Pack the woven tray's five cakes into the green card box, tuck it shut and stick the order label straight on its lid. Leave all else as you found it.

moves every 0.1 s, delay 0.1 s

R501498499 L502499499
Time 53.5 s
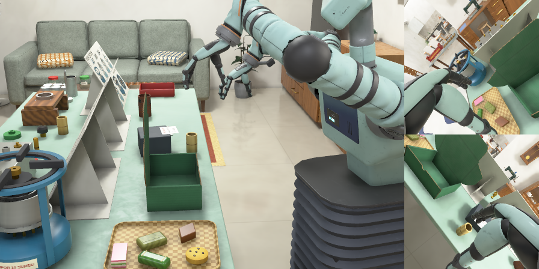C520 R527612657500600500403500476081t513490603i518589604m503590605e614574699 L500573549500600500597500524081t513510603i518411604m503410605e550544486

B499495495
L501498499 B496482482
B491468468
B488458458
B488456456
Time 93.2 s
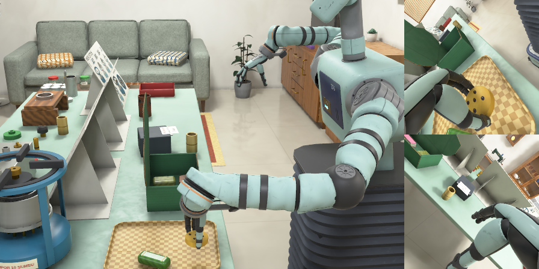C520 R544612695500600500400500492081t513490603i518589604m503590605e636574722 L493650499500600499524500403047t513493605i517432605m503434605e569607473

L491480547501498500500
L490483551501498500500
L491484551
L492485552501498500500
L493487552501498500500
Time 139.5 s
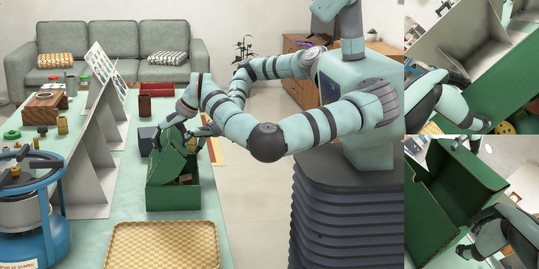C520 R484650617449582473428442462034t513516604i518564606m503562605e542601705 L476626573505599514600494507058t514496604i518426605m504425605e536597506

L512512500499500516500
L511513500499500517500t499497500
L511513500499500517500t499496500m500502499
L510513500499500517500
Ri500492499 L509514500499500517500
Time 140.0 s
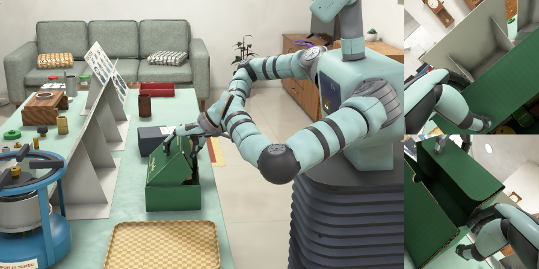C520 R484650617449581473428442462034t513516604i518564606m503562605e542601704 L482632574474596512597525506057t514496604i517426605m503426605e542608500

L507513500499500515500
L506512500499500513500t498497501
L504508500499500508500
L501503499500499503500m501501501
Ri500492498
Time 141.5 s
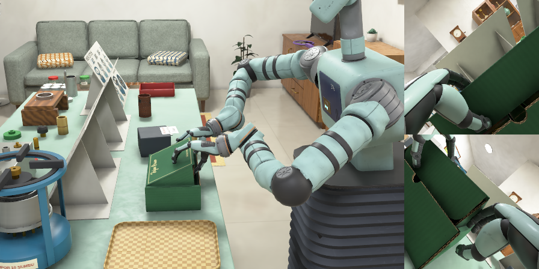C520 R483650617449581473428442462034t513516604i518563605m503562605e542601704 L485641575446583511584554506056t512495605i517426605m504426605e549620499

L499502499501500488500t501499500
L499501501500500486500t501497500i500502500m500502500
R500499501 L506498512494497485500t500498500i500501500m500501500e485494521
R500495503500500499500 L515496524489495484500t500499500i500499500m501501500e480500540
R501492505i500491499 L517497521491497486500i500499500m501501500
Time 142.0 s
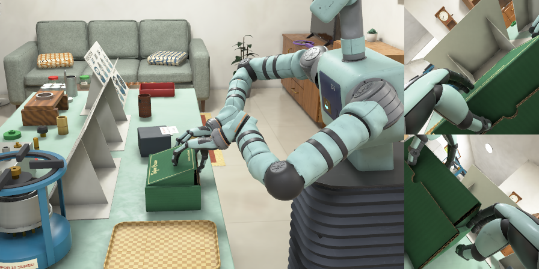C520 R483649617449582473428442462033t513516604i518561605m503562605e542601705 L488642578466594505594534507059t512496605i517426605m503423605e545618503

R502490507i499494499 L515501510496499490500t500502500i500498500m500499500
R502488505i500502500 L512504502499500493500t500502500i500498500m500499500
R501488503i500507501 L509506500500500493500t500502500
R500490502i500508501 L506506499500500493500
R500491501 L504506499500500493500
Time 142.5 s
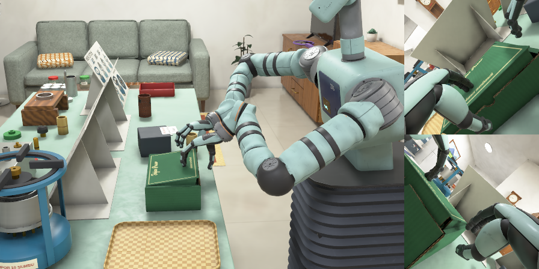C520 R483645620449582473428443462032t513516604i518559605m503562605e543597707 L494644582482598499598518507064t512498605i517422605m504420605e542620512

R501494500 L503506500501500493500
R501497500 L502506500501500495500m500503500
L501504499500500497500
L501502499m500503501
hold
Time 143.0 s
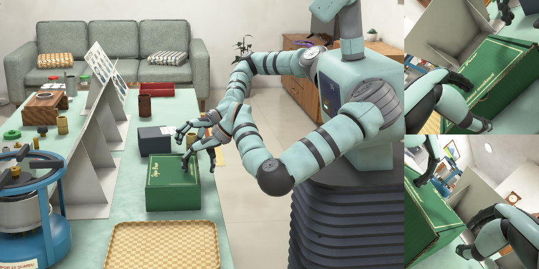C520 R483643620449582473428443462033t513516604i517562605m503562605e544595708 L495647582491600499599509507064t512498605i517422605m504421605e543621513

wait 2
Lm500503500
R500499498
hold
R501498498
hold
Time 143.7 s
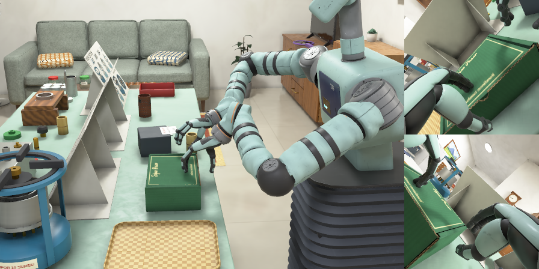C520 R483643620449582473428443462033t513516604i517562605m503562605e543595708 L495647582491600499599509507064t512498605i517422605m504422605e543621513

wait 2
Rt500498501i500504501m500498499
Rt500490502i499512502m500486491
Rt500481501i497520500m501477476
Rt500477499i496522498m501479467
Rt500482497i496516497m502487470
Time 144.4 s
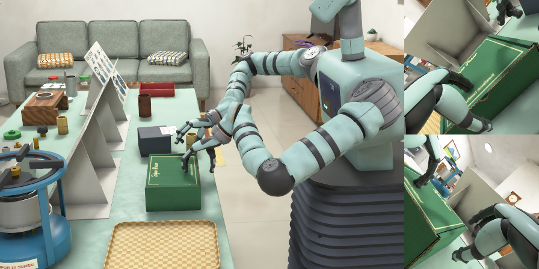C520 R483643620449582473428443462045t513503606i516577607m504544590e543595708 L495647582491600499599509507064t512498605i517422605m504422605e543621513

Rm501497482
Rm501498492
Rm500499495 Lm501503501
Rt500502500i500499500 Lt501500500i501501500m500503501
R500485502t500510501i500494501e499488502 L501486497t501496500i501505500m500506500
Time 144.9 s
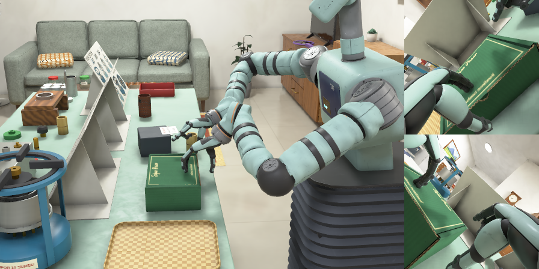C520 R483643620449582473428443462060t512490603i513588604m505536564e543595708 L495647582491600499599509507064t512498605i517422605m504422605e543621513

R499465505500499500500t500516501i500489501m500500499e502472506 L499465494502501499500m499505500e492483495
R495460515499495501500t500515501i500489500e512467513 L495455483505503500500t501496500i500506500m499505499
R490469528498488503500t500513500i500493499 L490459468509506500500t500496500i500505500m500505500
R487478538497483504500t500513500i500493499 L486466458513508500500t500496500i500505500m500505500
R486483543497482503500t500513500i500490500 L484469454514509500500t500496500i500505500m500505500
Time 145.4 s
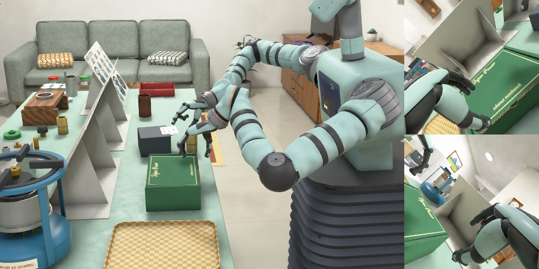C520 R479628629451580465434440455034t513508604i513573606m505536563e549583714 L492630572492599510600508501051t513493605i518430605m503430605e542613504

R489489546498484503500t500511500i500488500 L484470454513509500500t500496500i500505500m500505500
R492495550499488503500t500508500i500488500 L484470455513509501500t500496500i500505500m500505500
R497500554498497503500t500502499i500496499 L489477467510506501500t500496500i500505500m500505500
R503504553497508504500t501513497i501486497m500500498 L496489485t500496500i500505500m500505500
R507508551496513504500t500501500i500497500m500501500 Lt500496500i500505500m500505500
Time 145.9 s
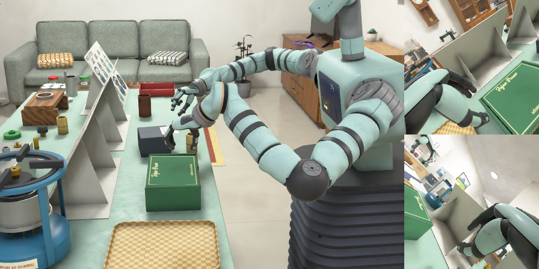C520 R475624655454576454447435446015t513521604i513560605m505536562e567593724 L484616552494595532599510489038t513488605i518437605m503437605e554609485

R509512550497514504500t501509498i501489498m500500499 Lt500496500i500505500m500505500
R510513549497514504500t499496501i499503501m500500501 Lt500495500i500505500m500505500
R511513549497514503500 Lt500495500i500505500m500505500
R508510537498511502500 Lt500495500i500505500m500505500
R504505517t500497501 Lt500495500i500505500m500505500
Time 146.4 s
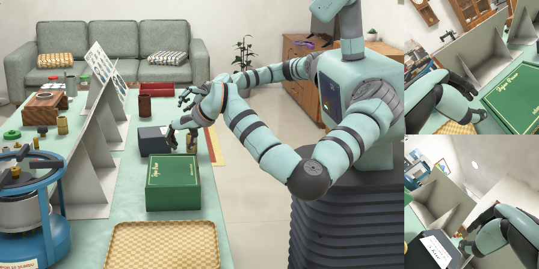C520 R479630681439570463440429464009t513524604i513555605m505536562e587605727 L484616552494595532599510489025t513482605i518444605m503444605e555609484

Lt500495500i500505500m500505500
Lt500495500i500505500m500505500
R501499499500501500500 Lt500495500i500504500m500504500
Lt500495500i500503500
Lt500494500
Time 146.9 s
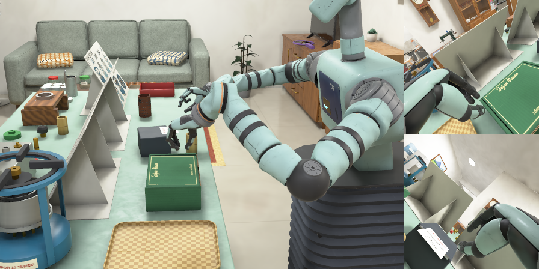C520 R479631684438570464439428466012t513522605i512556605m505536562e590608727 L484616552494595532599510489011t513475605i518451605m503451605e555609485

L502499498t500498500
Lt500493498i499505498m500503499
Lt500498500i499500500m500501500
Li500499500
hold
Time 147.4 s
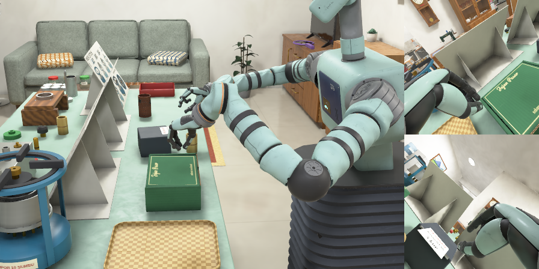C520 R479631684438570464439428466012t513522605i512556605m505536562e590608727 L484616552494595532599510489002t513468604i517454605m503453605e555609484

R501501499499500502500 Lm500499500
R499516498496501507500
R496530497494502513500t500502500i500498500
R494534495493502514500t501505499i501497499
R493530494494502512500t500502500i500498500e496560453
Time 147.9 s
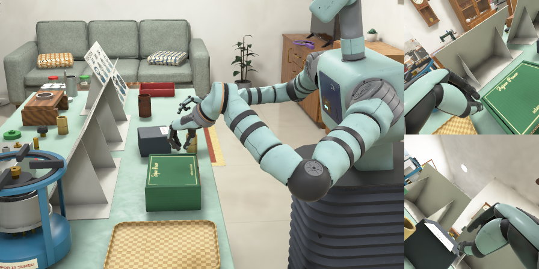C520 R478640683429558461449419472011t513522605i513556605m505536562e592625719 L484616552494595532599510489004t513469605i518452605m503452605e555609484

R491519493496502507500t500504499i500498499e491536467
R488508492t501507498i501494499m500500498 L502499499
R487502492t500499500i500502500m500501500
R489501493t500502500i500499500
R494500496t499496501i499503501m500500501
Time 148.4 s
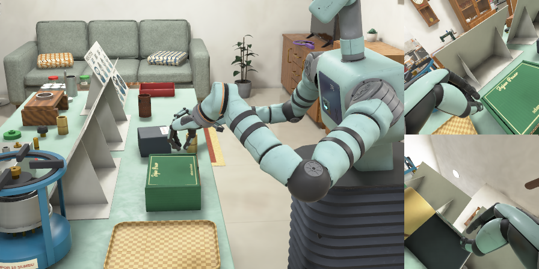C520 R471648679423550460456413477004t513528603i513552604m505537562e587641705 L484616552494595532599510489005t513469605i518452605m503452605e555609484

hold
hold
Rt500502500i500498500
R501498500t500504500i500496500
hold
Rt500503500i501496500
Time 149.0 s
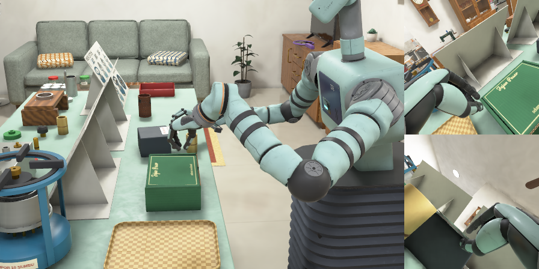C520 R470648678423550460455414477004t513527604i513552605m505536562e585642705 L484616552494595532599510489005t513469605i518452605m503452605e555609484

Rt500503500i501496500
Rt500503500i501496500
Rt500503500i500496500
Rt500503500i500496500
Rt500503500i500496500
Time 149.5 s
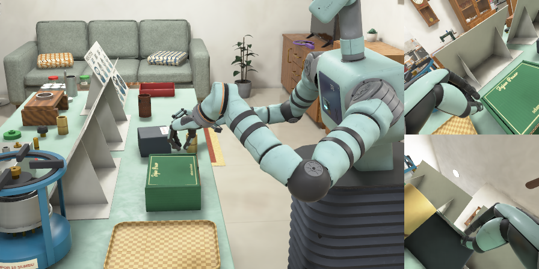C520 R470648678423550460455414477000t513532604i514547605m505536562e585642705 L484616552494595532599510489005t513469605i518452605m503452605e555609484

Rt500503501i501496500
Ri500501500
Rt500503499i501495498
Rt501507497i502490496m500500498
Rt501511494i502487494m500500497
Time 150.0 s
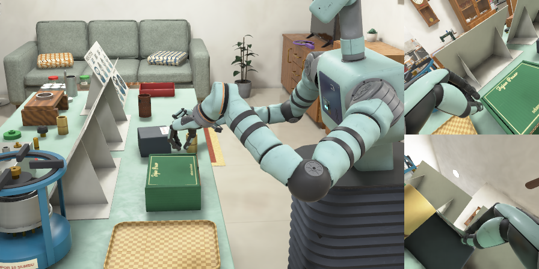C520 R470648679423550460455413477000t513533605i514544606m505536562e585641705 L484616552494595532599510489005t513469605i518452605m503452605e555609484

Rt501512495i502490495
R501497499m500500497
R501496499m500500497
R501494499t501510496i501489495
R501493498m500500497
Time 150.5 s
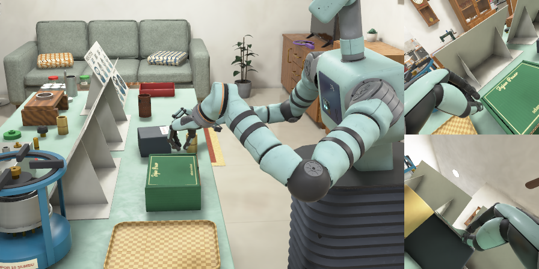C520 R470647678423550460455414477000t514535604i516544605m505537558e585641705 L484617552494595532599510489005t513469605i518452605m503452605e555609484

R501492498t500508497
R501492498t501508497m500500498
R500492498m500500498
R499491497
R498490496i501492497m500501498
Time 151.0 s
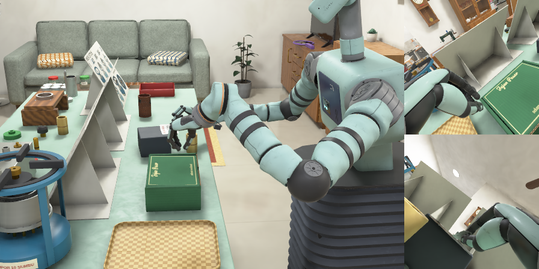C520 R469645677423550460455414477000t514533604i515542604m505537554e585640706 L484616552494595532599510489005t513469605i518452605m503452605e555609484

R498490495
R498489494t501514495i500495498
R498487493
R498485493
R498482493t505514495
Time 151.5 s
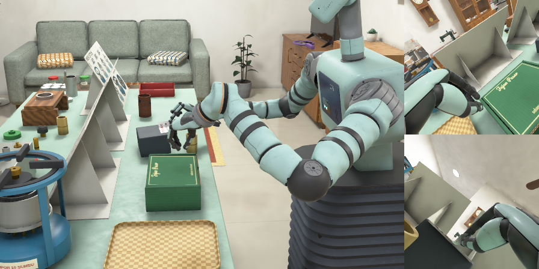C520 R468641675424551460455414477000t511530605i514540604m505538553e584638708 L484617552494595532599510489005t513469605i518452605m503452605e555609484

R499477494
R498476495
R502468498
R506464501
R505476501
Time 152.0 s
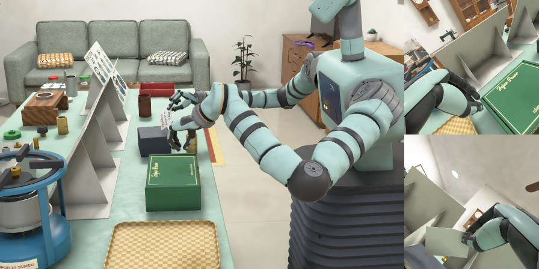C520 R468627673423550460455414477000t512534603i514542605m505538553e581630714 L484617551494595532599510489005t513469605i518452605m503452605e555609484

R503490500
R501497500500500501500
hold
hold
hold
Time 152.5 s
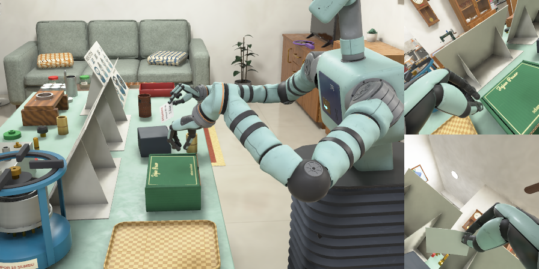C520 R468623673423550460456413477000t512534603i514542605m505538553e582626717 L484617552494595532599510489005t513469605i518452605m503452605e555609484

R502498499
hold
R502497500
Rt504511496i501493497
hold
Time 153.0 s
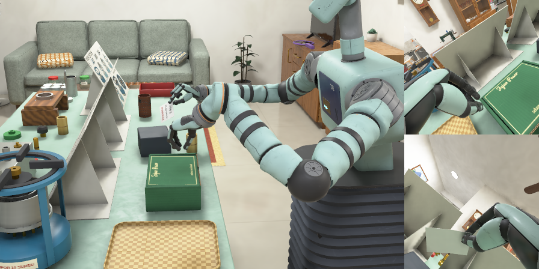C520 R469623674423550460456413477000t512534603i514542605m505538553e582626717 L484617552494595532599510489005t513469605i518452605m503452605e555609484

hold
R503498478501499500500 L491510504
R504498457 L481522508
R504498449502499500500 L477528509
R504497448502498501500 L479526508e493518520
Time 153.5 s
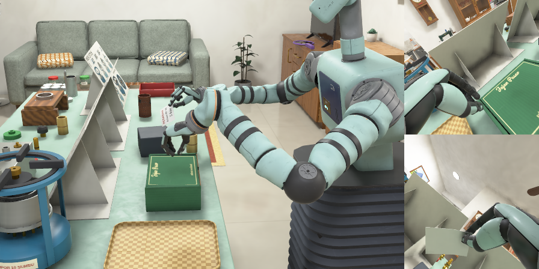C520 R469623662423550460456414476000t512534603i514542605m505538553e580626716 L479623554494595532599510489005t513469605i518452605m503452605e553612487

R505497449502498501500 L488515505
R506497450502498500500 L497504502
R506497450502498500500e472496489 L501499499500500501500
R506497449502498501500e471498485
R505497449502498501500e471502481
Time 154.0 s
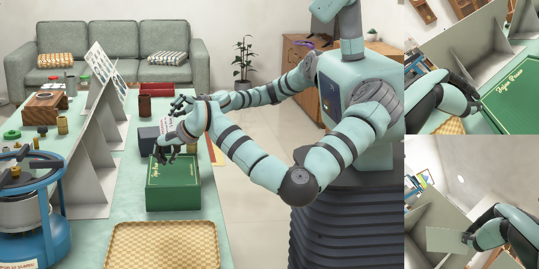C520 R472622634424551460458414471000t513534603i514542605m505538553e568625712 L474629556494595532599510489005t513469605i518452605m503452605e552617493

R504497450502498500500t505511496e471505477
R504498450502498500500e472507473
R505498450502498500500
R505497450502498500500
R505497450502498500500
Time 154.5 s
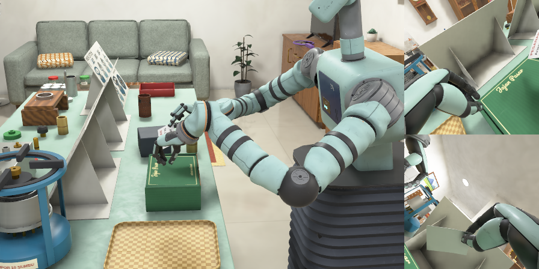C520 R473622606425552459459415467000t513534604i514543605m505538553e553629698 L474629556494595532599510489005t513469605i518452605m503452605e552617493

R505497450502498500500e477505463
R505497453502498500500e480503464
R504498471e489502477
R503498491
hold
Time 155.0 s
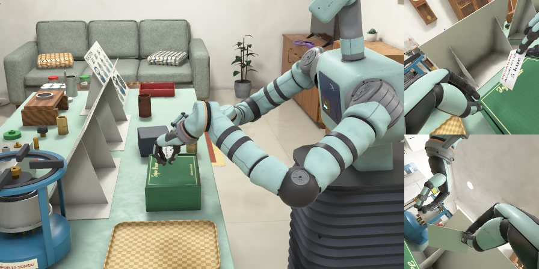C520 R475622584426553459460416463000t513534604i514543605m505538553e543632680 L474629555494595532599510489005t513469605i518452605m503452605e552617493

hold
hold
hold
R500499501 L500498500
R499499501 L500498501
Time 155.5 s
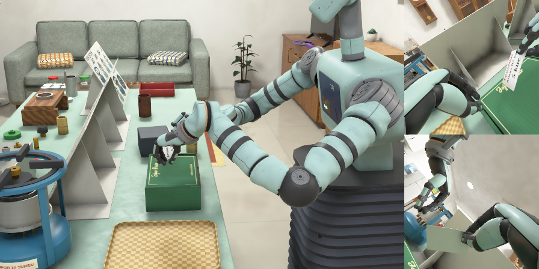C520 R475622585426553459460416463000t513534604i514543605m505538553e543632680 L474629556494595532599510489005t513469605i518452605m503452605e552617493

hold
hold
hold
R501511500503499502500 L501501505
R500522499506499503500 L500504509
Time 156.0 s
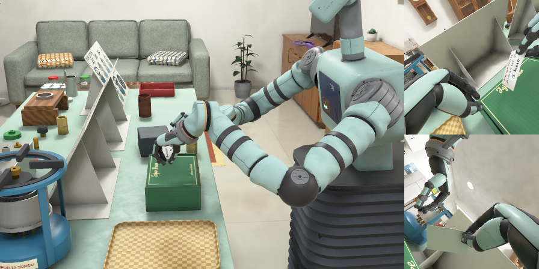C520 R475622585426553459461416463000t513534604i514543605m505538553e543632680 L474629556494595532599510489005t513469605i518452605m503452605e551616493

R500521499 L499505511
R502515501502500500500 L500505511
R504511504 L500505510
R506510507e507504505 L500505510
R507509508e508504506 L500505511
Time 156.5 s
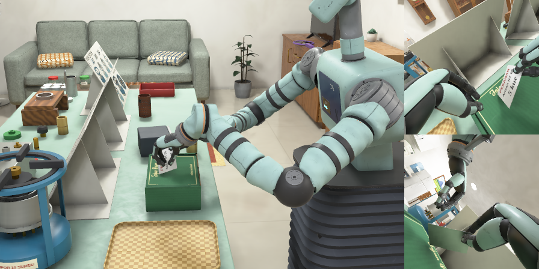C520 R475633585425554462463417458000t513534604i514543605m505538553e546636680 L473633562494595532599510489005t513469605i518452605m503452605e550619496

R507510508e509506506 L500505510
R506509507e508506504 L501503506
R506510506e508506503 L501500502
R505510505e509506502
R504511505e508506501 L501499501
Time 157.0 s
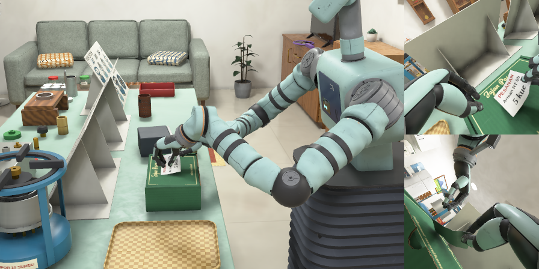C520 R478639589425554462462417458000t513534604i514543605m505538553e551639683 L472635565494595532599510489005t513469605i518452605m503452605e549620499

R503507503e505504500 L500503508498500500500
R502504501e503503499 L500507516496500501500
R501502501e501502499 L500509520496500501500
R501502501e501501499 L500509520496500501500
R501502501e502501499 L500509520495500501500
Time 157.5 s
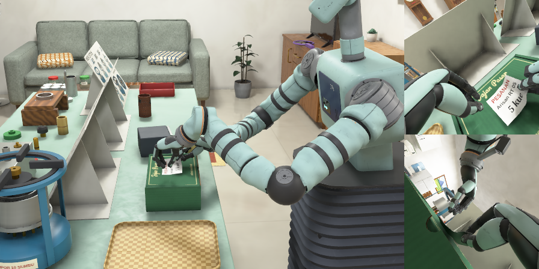C520 R479643591425554462462417458000t513534604i514543605m505538553e554641683 L472639572493596527599510489005t513469605i518452605m503452605e547621504

R502501501e502501499 L500508518495500501500
R502501501e501502499 L500504511
R502501500e501502499 L500501504
Rt505511495e500501499 L501504500
R501499500 L502508499
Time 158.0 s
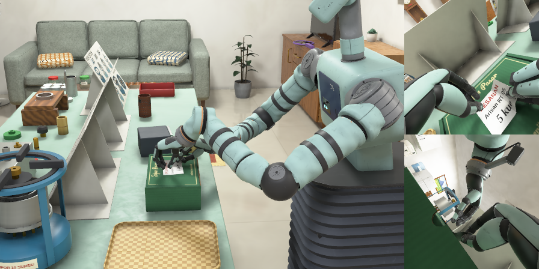C520 R479644591425554462462417458000t513534604i514543605m505538553e555642683 L471643578492597522599511488005t513469605i518452605m503452605e544622510

L502510499
Rt504508497i501494498 L501510500
Rt501503499i500498499 L501506500
Rt499500500i500501500 L501506500
Rt500499500i500501500
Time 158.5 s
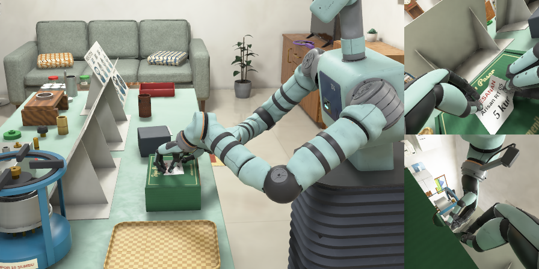C520 R480644591425554462463417458000t514534604i514543605m505538553e556642683 L472646578492597522599511488004t513469605i518452605m503452605e546624510

Rt500498500i500502500 Lm500500501
Rt500497500i499503500
Rt500495500i499506500m500500501
Rt500493500i499506500m500500502
Rt500493501i499505501m500499506
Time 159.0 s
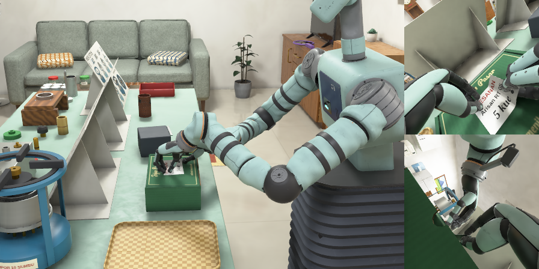C520 R480644591425554462463417458000t513530604i513547605m505538553e556642683 L471646578492597522599511488004t513469605i518452605m504452605e545624510

Rt500493501m500499504
Ri500502500m500499506
Rt501494501m500500504 Lm500500502
Rm500500504 Lt499501500
Rt501494501
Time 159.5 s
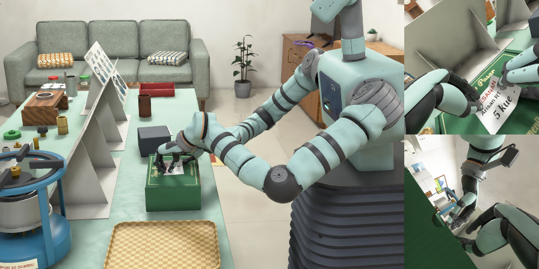C520 R480644591425554462463417458005t512527604i513552605m506536561e555642683 L471646578492597522599511488004t513469605i518452605m504453605e545624510

hold
R501499501t501493501
R505499504t501493502
R510499509 Lt499499500m500498502
R512498512t500493502
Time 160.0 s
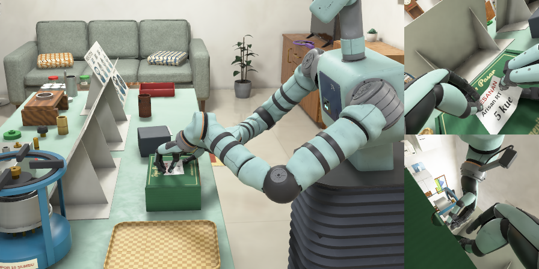C520 R481644592425554462463417458006t513526604i513552605m506536562e556642684 L471646578491597522599511488004t513470605i518452605m504454605e545624510

R509498513t500499501i500499500 Lm499497502
R502496515503501495500t499505500i500496500
R496495517506502490500t499507499 Lm499497502
R492494518508503487500t499508499i500496500
R492495517509503487500t500506499i500496500e476463516
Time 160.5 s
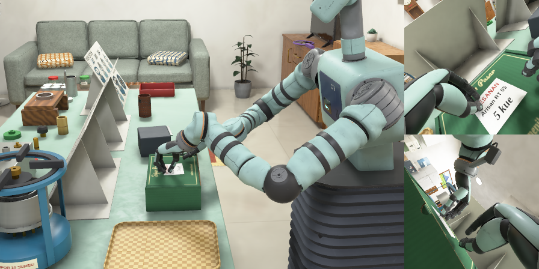C520 R483643600430563466454424454001t512529605i513549605m506536562e556636692 L471646578491597522599512488004t512469605i518452605m503453605e545624510

R495501511506502492500t500505500i500496500 Lm500496502
R498508504t500504500i500496500
R500512500501500499500t500504500i500496500
R500511500t501503499i501497499 Lm500496503
R500507500t501511496i502487495m500500499 Lt500501500
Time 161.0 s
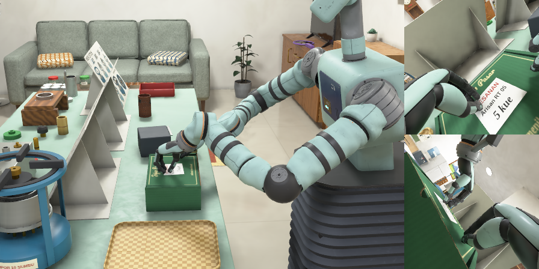C520 R481646605436572473446432450000t512537604i514546606m506536562e551629696 L472646578492597522599511488003t512468604i518452605m503453605e546624510

Rt503517492i504477489m500500497 L500506501500500499500
Rt504522489i506471485 L499505508497500499500
Rt504517491i505475488m500500497 L499505517494500500500m500496503
Rt504509495i503485493m500500497 L499504522493500501500t501501500
Rt506500499i501496498 L500503523493500501500m500494503
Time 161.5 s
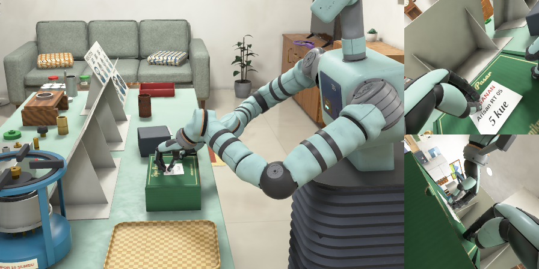C520 R481647604436572473446432450000t507543601i515539604m506537559e551629696 L471646581491598516599511487002t511468604i518452605m503454605e544623514

Rt506498501i501498499m500500497 L501503522493500500500t503502500m500494503
Rt506500501 L503502520493500500500t503503501m500494503
Rm500500501 L510502514
Ri500496499 L516502506t501502501m500498501
L518503499500500500500t500496499i500503499m500503499
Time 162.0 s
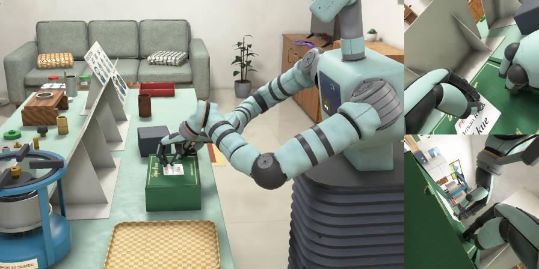C520 R481647605436572473446432450000t508541602i515541605m506537557e551629696 L473646590490599505598511486007t514470604i518452605m503449607e540622524

Rm500500501 L516503493t499499500i500501500m500504498
Rm500500501 L510502487i500500501m500505498
Rt506502501i501495498 L504501483i500499501
L502501480t498503501
Rt506503500i500495498 L502501480t497504501m501500500
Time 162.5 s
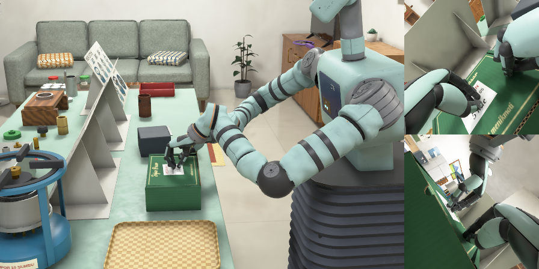C520 R481647605436572473446432450000t508541602i515540605m505537558e552629696 L478646585489599505598511486001t514467604i518453606m503453605e543625518

L500501480m500499500
L497501482t497505501
L492501491t496505501
L489501501
L492502510t496503501
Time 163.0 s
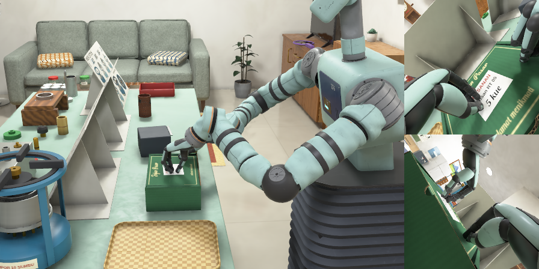C520 R481647605436572473446432450000t507541602i514540605m505537558e552629696 L476646578490599505598511486006t513471605i518453606m503452605e545625512

L496503516
L498503519t501498500
L499503519t505497500
L499503512t506495500
L500503505t508495500
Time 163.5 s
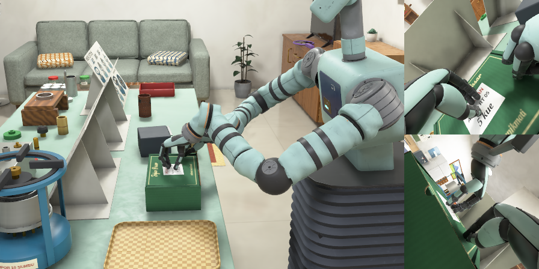C520 R481647605436572473446432450000t507541602i514540605m505537558e551629696 L474646586490599505598510486008t506473605i518453606m503452605e542623520

Lt508494500
Lt509494499
R500498500t506502500 L500500501t509496499i500498500m500498501
R499485501t506496501i500501500m500500501 L500487500t509502499i500492500m500492501e496492498
R499470503i500502500m500500502 L502471496t506499499i500498500m500498500
